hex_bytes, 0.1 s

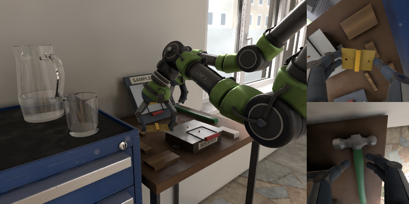R 116 308 1081, 0 100 0, 79 0 61, 36, tips 0 -27 145, 12 26 147, -12 26 146. L 6 278 678, 1 100 0, -100 1 -7, 73, tips 0 45 145, 12 -45 147, -12 -45 146. Base. Camera 360, -1 28 96, 100 2 0

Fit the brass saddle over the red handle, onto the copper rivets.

800800800800800800B548008008008008008008008008007D677C8037FE80A9848B1800800800800800800800800800800800800
